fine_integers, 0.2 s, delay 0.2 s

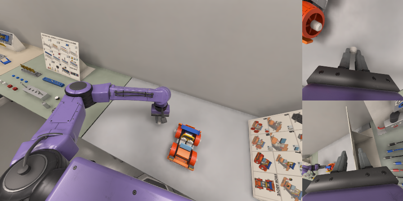R 403 -612 1150, 66 31 -68, -11 -86 -50, 36. L 452 74 907, -8 -3 -100, -23 97 -1, 19. Base. Camera 122 21 1521, 59 19 -79, 30 -95 0
40269,-61158,115045,-25024,3956,-9125,3643,45176,7352,90730,3528,-30346,307,1949,0,0,0

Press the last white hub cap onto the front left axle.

40234,-61046,115116,-25030,3950,-9128,3643,37488,5067,90811,10804,-22784,3738,0,-3,0,0
